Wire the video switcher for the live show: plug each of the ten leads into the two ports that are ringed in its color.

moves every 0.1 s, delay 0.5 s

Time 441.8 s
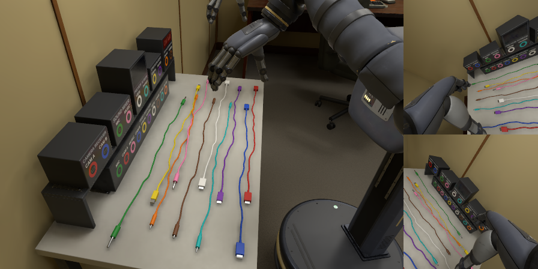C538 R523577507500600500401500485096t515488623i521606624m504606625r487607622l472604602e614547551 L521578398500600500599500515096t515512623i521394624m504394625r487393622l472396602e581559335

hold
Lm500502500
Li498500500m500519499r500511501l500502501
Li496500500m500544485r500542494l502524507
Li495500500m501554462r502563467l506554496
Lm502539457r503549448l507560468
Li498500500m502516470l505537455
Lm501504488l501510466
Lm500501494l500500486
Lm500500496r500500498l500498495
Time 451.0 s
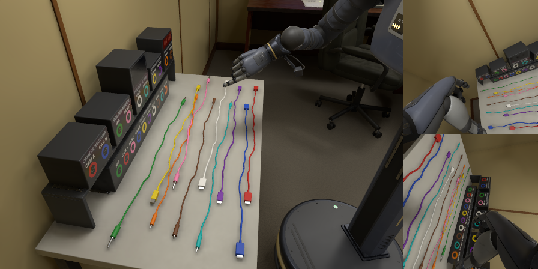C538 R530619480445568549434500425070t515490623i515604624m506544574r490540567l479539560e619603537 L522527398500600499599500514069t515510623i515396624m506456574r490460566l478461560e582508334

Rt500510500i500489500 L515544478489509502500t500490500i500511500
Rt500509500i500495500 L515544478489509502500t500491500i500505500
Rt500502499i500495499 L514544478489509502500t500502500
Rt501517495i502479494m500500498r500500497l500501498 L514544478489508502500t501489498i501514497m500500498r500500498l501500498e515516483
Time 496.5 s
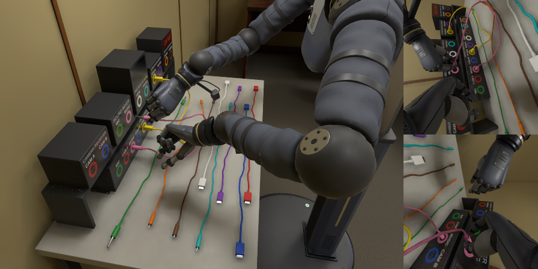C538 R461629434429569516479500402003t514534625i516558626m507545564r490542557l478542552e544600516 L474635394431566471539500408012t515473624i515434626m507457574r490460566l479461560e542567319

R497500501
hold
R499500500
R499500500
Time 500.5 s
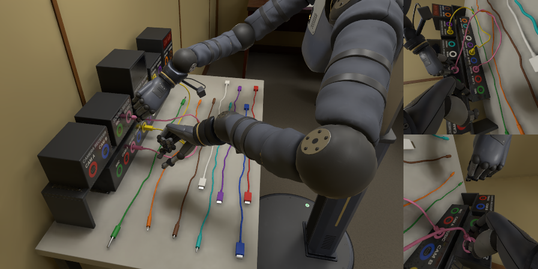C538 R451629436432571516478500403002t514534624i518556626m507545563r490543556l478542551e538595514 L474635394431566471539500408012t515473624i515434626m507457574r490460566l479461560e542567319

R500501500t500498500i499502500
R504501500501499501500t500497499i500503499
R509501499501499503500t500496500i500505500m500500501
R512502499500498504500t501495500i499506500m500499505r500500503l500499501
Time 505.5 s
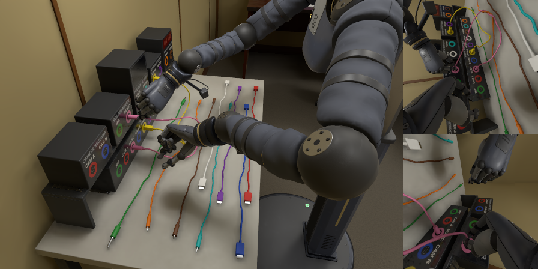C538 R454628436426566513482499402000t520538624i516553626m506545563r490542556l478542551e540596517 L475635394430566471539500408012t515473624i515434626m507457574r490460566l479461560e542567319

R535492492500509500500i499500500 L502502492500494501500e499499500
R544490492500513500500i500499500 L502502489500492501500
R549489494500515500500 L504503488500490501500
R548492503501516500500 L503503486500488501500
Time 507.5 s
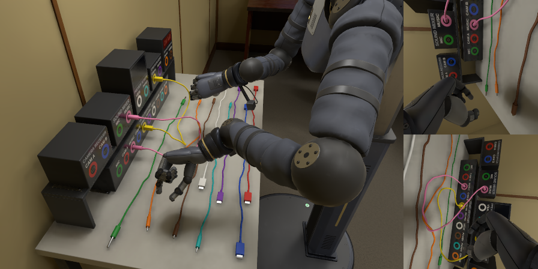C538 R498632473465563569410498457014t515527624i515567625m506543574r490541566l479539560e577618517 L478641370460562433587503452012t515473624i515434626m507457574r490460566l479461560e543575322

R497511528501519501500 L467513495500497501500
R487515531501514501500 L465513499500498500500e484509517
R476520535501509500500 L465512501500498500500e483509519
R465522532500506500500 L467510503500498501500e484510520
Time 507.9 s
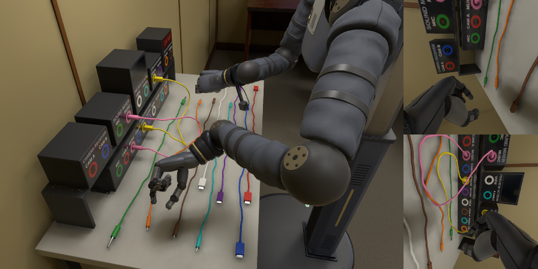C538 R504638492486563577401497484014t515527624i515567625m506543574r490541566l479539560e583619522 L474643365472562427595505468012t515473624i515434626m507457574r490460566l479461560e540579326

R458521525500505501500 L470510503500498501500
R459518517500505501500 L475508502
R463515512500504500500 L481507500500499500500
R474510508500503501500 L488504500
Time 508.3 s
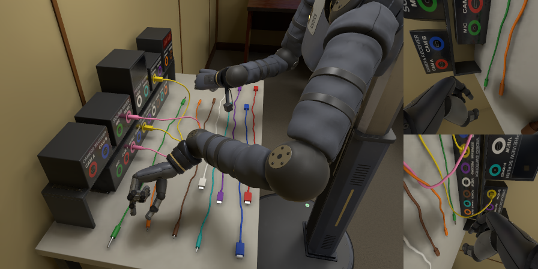C538 R503643506505562579401496510014t515527624i515567625m506543574r490541566l479539560e583619521 L461649362477562425596505474012t515473624i515434626m507457574r490460566l479461560e535583332

R484506505 L493502501
L497500501
hold
R500500500
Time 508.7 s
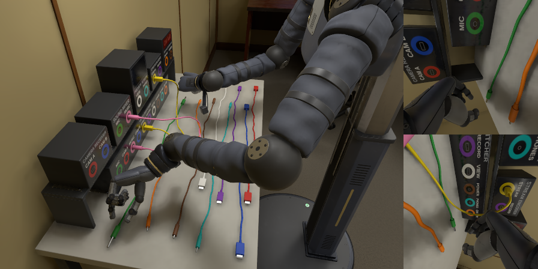C538 R488652517513561578402495520014t515527624i515567625m506543574r490541566l479539560e573617519 L448654363479561424597505477012t515473624i515434626m507457574r490460566l479461560e529587340

hold
hold
hold
hold
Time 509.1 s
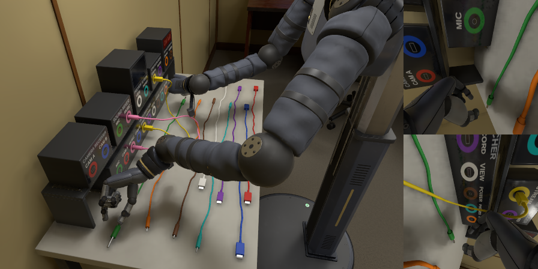C538 R480655520515561578403495522014t515527624i515567625m506543574r490541566l479539560e566615516 L444655363479561424597505477012t515473624i515434626m507457574r490460566l479461560e528588343

hold
hold
hold
hold
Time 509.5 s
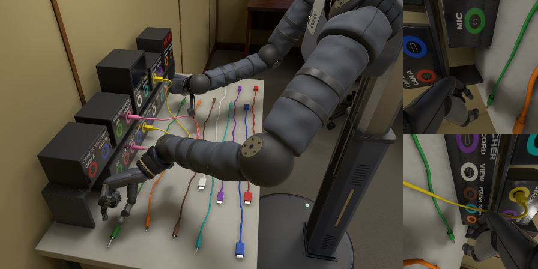C538 R480655520514561578403495522014t515527624i515567625m506543574r490541566l479539560e566615516 L444655363479561424597505477012t515473624i515434626m507457574r490460566l479461560e528588343

hold
hold
hold
hold
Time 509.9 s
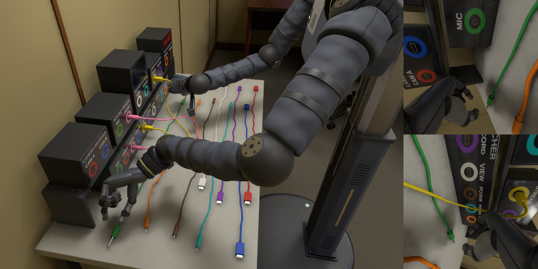C538 R480655520514561578403495522014t515527624i515567625m506543574r490541566l479539560e566615516 L444655363479561424597505477012t515473624i515434626m507457574r490460566l479461560e528588343

hold
hold
hold
R500503500 L500503500
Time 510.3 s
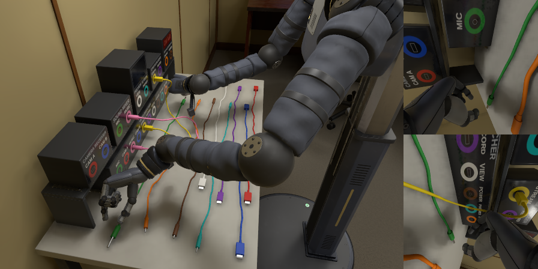C538 R480655520514561578403495522014t515527624i515567625m506543574r490541566l479539560e566615516 L444655363479561424597505477012t515473624i515434626m507457574r490460566l479461560e528588343

R500507500 L500507500500499500500
R500514499500501499500 L500514500
R499519499 L499519500500499500500
R499521500499501500500 L499522500
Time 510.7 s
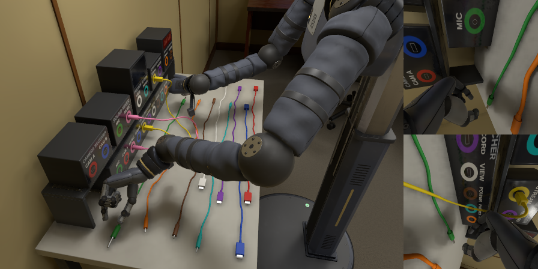C538 R480655520514561578403495522014t515527624i515567625m506543574r490541566l479539560e566615516 L444655363479561424597505477012t515473624i515434626m507457574r490460566l479461560e528588343

R500520500 L500521500
R501516500 L501516500
R500510500 L501509500
L500504500
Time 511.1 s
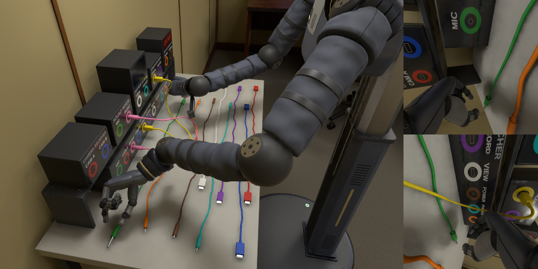C538 R480658520515561578403495523014t515527624i515567625m506543574r490541566l479539560e566615515 L444658363480561424597505478012t515473624i515434626m507457574r490460566l479461560e527589344

hold
Rt503500500
Lt503501500
Rt503504500i500496500 Lt503496500i500505500
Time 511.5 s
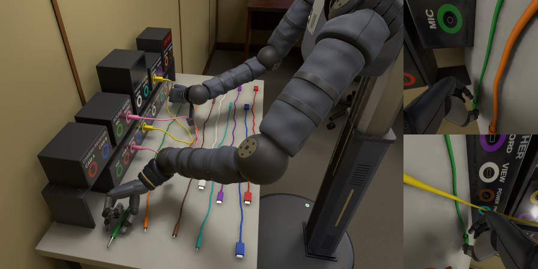C538 R480667520516562577403495524014t515527624i515567625m506543574r490541566l479539560e565615512 L444667363480561424598505479012t515473624i515434626m507457574r490460566l479461560e528593349

Rt502505500i500495500 Li500506500
Ri500495500 Li501506500
Rt502505500i500495500 Lt502495500i501507500
Rt502504500i500495500 Lt502495500i501507499
Rt502505500i501494500 Lt502495500i501508499
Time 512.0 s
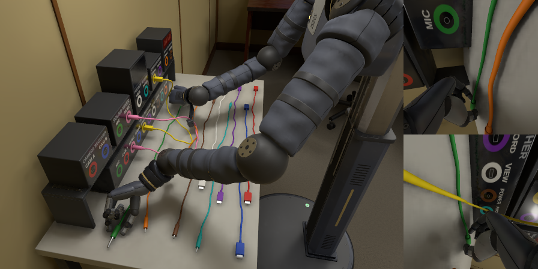C538 R479667520516562577403495524014t513527624i515567625m506543574r490541566l479539560e565615512 L444667363480561424598505479012t513472624i515434626m507457574r490460566l479461560e528594350

Rt502505500i501493500 Lt502499500
Rt502501500i501495499 Lt502495499i501508498r500500499l500500499
Rt502506498i501491497m500500499r500500499l500500499 Lt502494498i501508497m500500497r500500497l500500497
R501500500t502509498i502490497m500500497r500500497l501500497 L501500500t502492498i502510497
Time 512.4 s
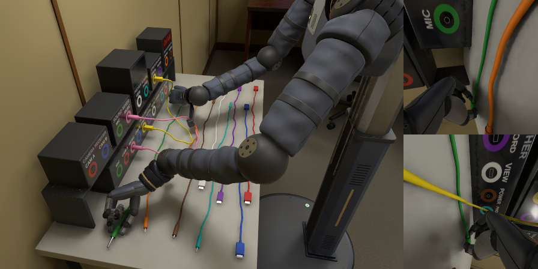C538 R480667520516562577403495524007t513531624i515562626m506543574r490541566l479539560e565615512 L444667363480561424598505479006t513469624i515439626m507457574r490460566l479461560e528594350

R501498499 L501498500m500500497r500500497l501500497
R502494498m500500497r500500497l501501497e500499505 L502494501m500500497r500500497
R502490498t502507499i501492498m500500497r500500497 L503490502t501494499i501507498m500500497l500499498
R502488497m500500497r500501498 L504488502r500499498e498493494
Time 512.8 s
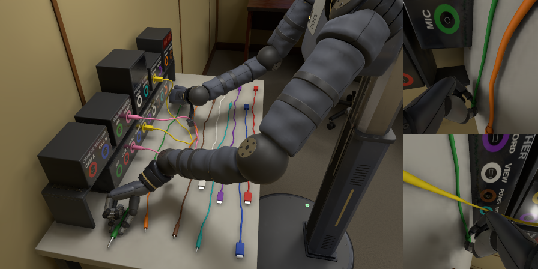C538 R479667520515562577403495523003t513533625i515559627m506543574r490541566l479539560e565615512 L444667363480561424598505479003t513467625i516442627m507457574r490460566l479461560e528594350

R503488497t501507498l500501499 L504487502
R502490497t501508498i501491498 L502490502
R501493498 L502494501
L501497500
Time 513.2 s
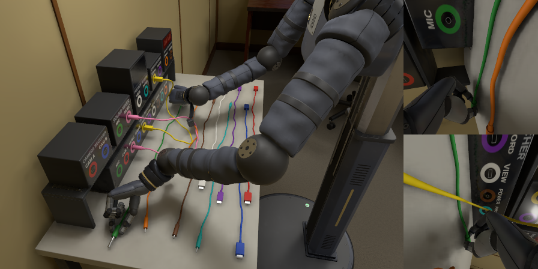C538 R480666519516562577403495523002t514534625i516558626m506544571r490540563l479539556e565615513 L444666363480562424598505479002t514467625i516443626m507456570r490460562l479461556e528593348

L500499500
hold
hold
R503497497500498500500t501511497i502489496 L505497501500501500500t501491498i501508498
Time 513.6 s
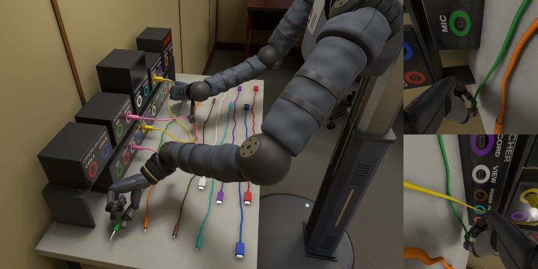C538 R481661518515562577403495523003t515533625i516558627m506544568r490541561l479540555e566615514 L446661364480562424598505479003t514468625i516443626m507456568r490459560l479460555e528591346

R506494494500497500500t501512497i502488496m500501498r500500499l500500499 L511493501500503500500t501490497i501509497m500499499r500499499l500499499
R512490490501494500500r500501498 L522487501500507500500m500499498
R518485485501492500500m500500497l500500498 L531482502500510500500m500499498r499499498l500499498
R524481479500489500500m500500498r499501498 L539477503499513500500t502490497i502510497m500500498
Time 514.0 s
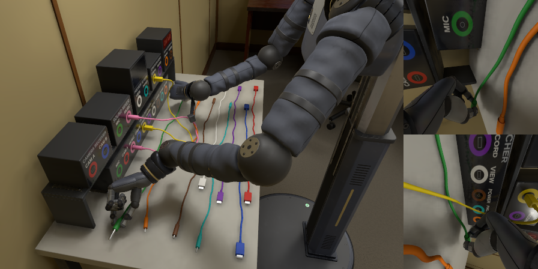C538 R481661518516562577403495523003t515533625i516557627m506544568r490541561l479541555e566615514 L446661364480562424598505479003t514468625i516443626m507456568r490459560l479460555e528590345

R527477476500487499500 L544474503499515500500t502488496i502512496m500500498r500499498
R529476474500485499500t501514496i502487496m500500499l500501499 L546472504499516499500t502487496i502513496m500500498r500499498l500500499
R529475473500485499500t502515495i503485495m500500499r500500498 L545472506500517499500t501486496i502515495m500500498e520467470
R527476471501485499500t502517495i503483494m500500498r500501498l500501499 L539474511500517500500t502484495i503517494l500499499
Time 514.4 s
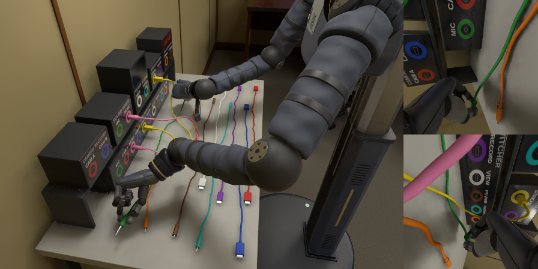C538 R484658515510561578402495517003t514533625i516557627m506545566r490542559l478541554e569616516 L452657365475562425596505472002t514467625i516443626m507455567r490458559l478459554e531588340

R523477469501486500500t502518494i503481493 L532478515499518500500t502483494i503518493
R517480470500486500500t502519494i502480492e504499505 L523484515499519499500t502482494
R511483471500485499500t502518494i502481493 L515488513499519499500
R505487474500484499500t503519494i504480493m500501500 L510490513500518499500t502483494
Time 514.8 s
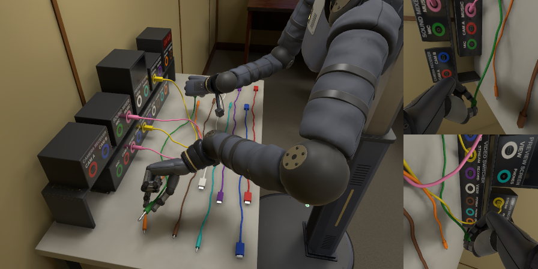C538 R495648504495562579400496496002t514533625i516557627m506544565r490542558l478541552e579618521 L470645367459561432587504451002t514466624i516443626m507455564r490457557l478459552e540578325

R503490476500484499500t502515496i503485495l500500499 L509491515500518499500t501488496i502513495r500499499
R500491477500484499500t502511497i501488496l501500500 L508491516499519500500t501492498i502509497
R498492477500484500500m500500501 L506492517500519500500t501491497r500500501l501501500
R496493475500484500500r500500501 L505493518500518499500m500500501
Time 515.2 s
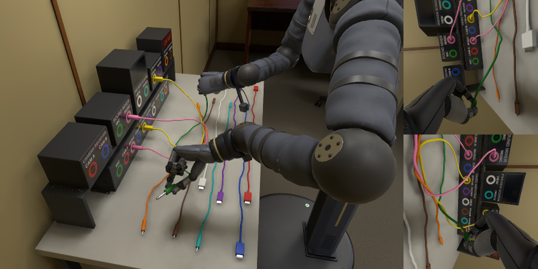C538 R504638491478561576403496475002t514534625i516557627m506544563r490543556l478542551e585618524 L482637373442561446570503429002t514466624i516443626m507455563r490457556l478458551e547566317

R495493473500484499500t503512497m500499501 L504492518500518499500t501490497
R495492472500484499500 L503493518500519500500i501509497
R494492473500484500500t502513496 L501495517499519500500i501510497
R494493473500483500500t502512496i502489496l500499501e484494504 L500497516499519499500i501509497
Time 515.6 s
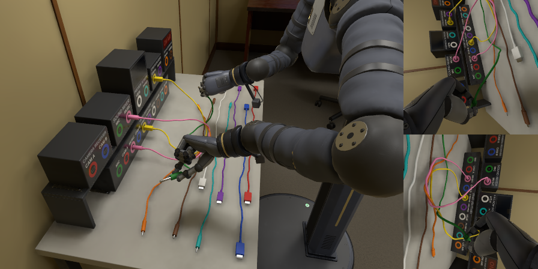C538 R504634480461561569412498452003t514534625i517557627m506545563r490543556l478542551e584617526 L486633381429560463548502412002t514467624i516443626m507455563r490457556l478458551e551559313

R494493474500483499500t502513496i502488496 L497499515500518499500t501491498l500500501
R494492474500484499500t502515496i502486495m500500499 L491506516500516499500
R494492473499484499500t502516496i502485495r500500499l500501499 L483513518500514499500
R494493473499484499500t503518495i503483494 L474523515500510500500
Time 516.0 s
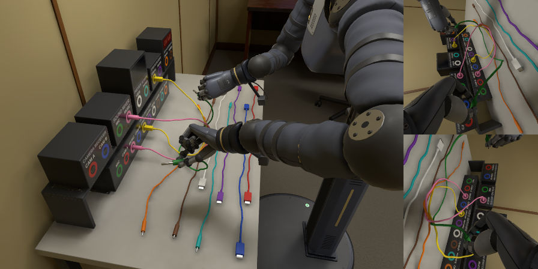C538 R501630468446561558426498433003t515533626i516557627m506545564r490543557l478542551e580617526 L487630389422561483522501402002t514467624i516443626m507455564r490457557l478459551e552554312

R494493474500484500500t503519494i503481493 L466532510500507500500
R493493474500484500500t504521493i504480492 L464537508500505500500t501489497i501510497
R494492475500484499500m500501499 L464537507500504500500t501488496i501511496r500500499l500500499
R495493479500486499500 L468533505500504500500t502486496i502513496m500500499
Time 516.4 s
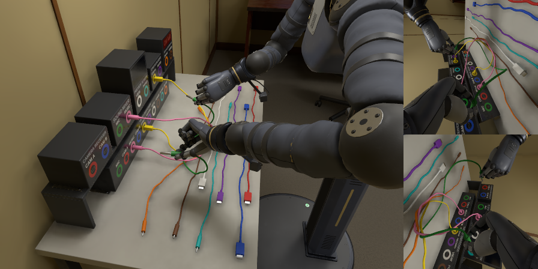C538 R498627455434561543445499417003t514533625i516557627m506545564r490543557l478541552e573614527 L485631397421562503497500400003t514467624i516443626m507455564r490457557l478459552e551554312

R496495483499489500500t506517494r500500499 L474527504500503500500t502485496i502515495
R497497488499493500500t509510497i491488495 L482519503500502500500t503484495i503516494r500500499
R499498493500496499500t508507498i490490496m500499501 L489511502t502482494i503518493
R500498497500498500500t509508498i493489496r500500501 L496505500t503484495i503515494
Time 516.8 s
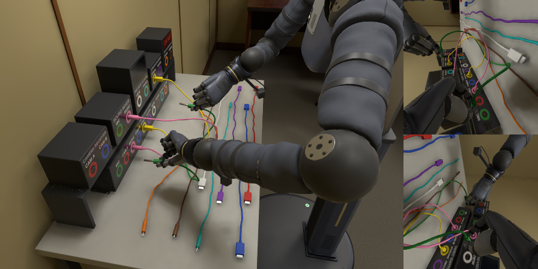C538 R495624443426562527466500406001t514534625i522556627m506545563r490543556l478542551e565611526 L470645402422562511486500401002t514467624i516443626m507455564r490457557l478459552e544568319

R500499499500499500500i499488496l501499501 Lt502490497i502510497m500500499
Rt504512497i501489497m500500501 Lt502491497i502508497
L500499501i501509497m500500501
Lr500500501l501500501
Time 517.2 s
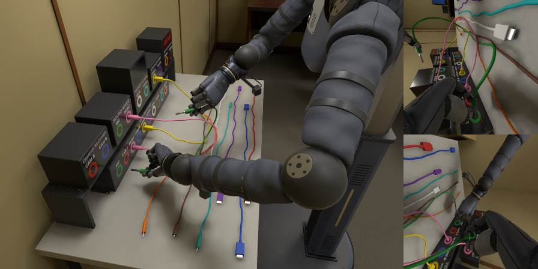C538 R493622436423562516480500402000t511536624i521556627m506545563r490543556l478542551e559608526 L460655404423562515482500402002t514467625i516444626m507455563r490457556l478459551e542583328

hold
hold
Rt501512496
hold
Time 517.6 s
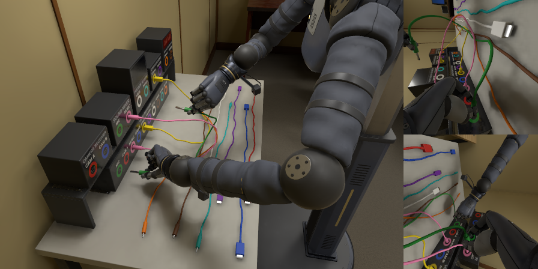C538 R493622436423562515481500402003t517533625i516557627m506545564r490543557l478541552e558607526 L459656404423562514482500402002t514467624i517443626m507455563r490457556l478459551e542585329

hold
hold
hold
Rt500512497i502488496
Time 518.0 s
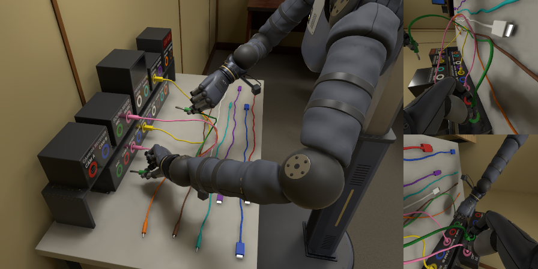C538 R493622436423562515481500402003t517533625i516557627m506545564r490543557l478541552e558607526 L459656404423562514482500402002t514467624i516443626m507455564r490457557l478459552e542585329

hold
L499501500
L497501501500499501500
L494502502500498501500
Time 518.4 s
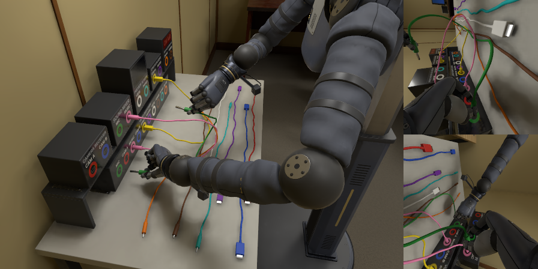C538 R493622436423562515481500402003t516533625i516557627m506545564r490543557l478541552e558607526 L459656404423562514482500402002t514467624i516443626m507455564r490457557l478459552e542585329

L491503503500498502500
L489503503500497503500
L490503504500497502500
L490501503500498502500
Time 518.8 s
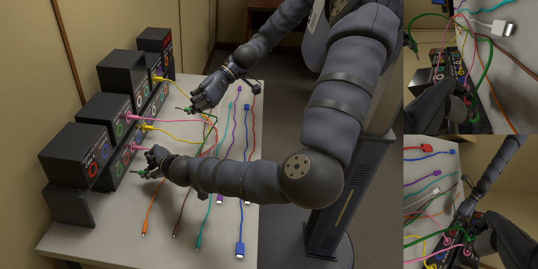C538 R493622436423562515481500402003t515533625i516556627m506545564r490543557l478541552e558607526 L459656404423562514482500402002t514467624i516443626m507455564r490457557l478459552e542585329

L492500502
L494500501
L495500501
L496500501
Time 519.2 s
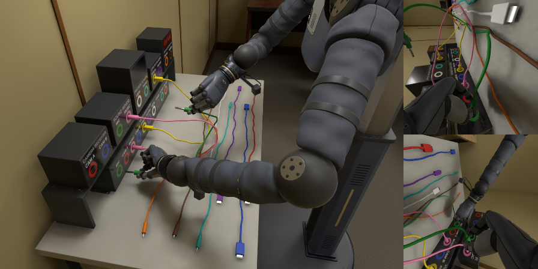C538 R493622436423562515481500402003t515533625i516556627m506545564r490543557l478541552e558607526 L455658405420559511486500401002t514467624i516443626m507455564r490457557l478459552e542588332

L497500501
hold
L499500501
L498500500
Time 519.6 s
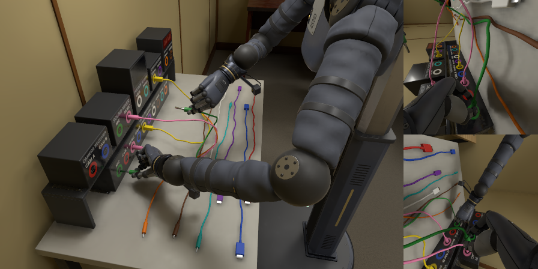C538 R493622436423562515481500402003t515533625i516556627m506545564r490543557l478541552e558607526 L451658406419558510487500401002t514467624i516443626m507455564r490457557l478459552e540589334

L498500500
L498499500
hold
hold
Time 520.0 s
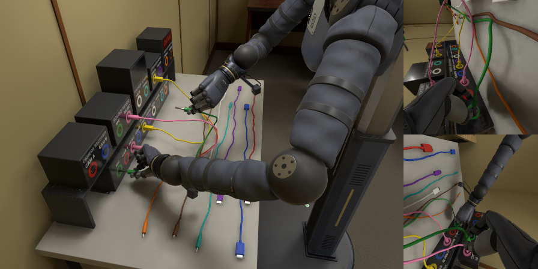C538 R493622436423562515481500402003t515533625i516556627m506545564r490543557l478541552e558607526 L450658406419558511487500401002t514467624i516443626m507455564r490457557l478459552e539590335

hold
L498500500t501489497i501510497
L496500501t502487496i502512496r500500499
L495500501m500500499l500500499
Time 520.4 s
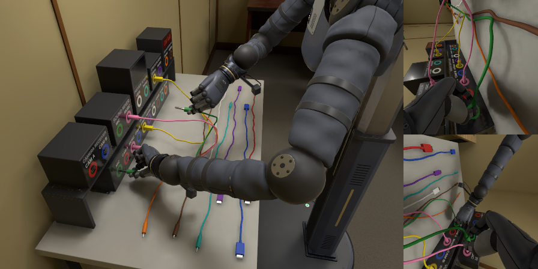C538 R493622436423562515481500402003t515533625i516556627m506545564r490543557l478541552e558607526 L449658406419558511487500401002t514467624i516443626m507455564r490457557l478459552e539590335

L495500501
L494499501e498503504
L493499501t502485496i502514495e498503504
L493500501t502483495i502517494e498503504
L494500500500501500500t502481494i502519493
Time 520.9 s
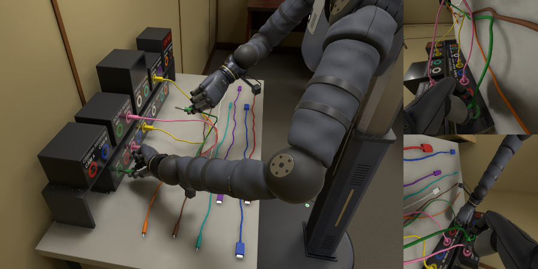C538 R493622436423562515481500402003t515533625i516556627m506545564r490543557l478541552e558607526 L449658406419558511487500401002t514467624i516443626m507455564r490457557l478459552e538590336

Lt502479492i502521491
Lt503476491i504523490
Lt503476491i501524489
Ll500499500
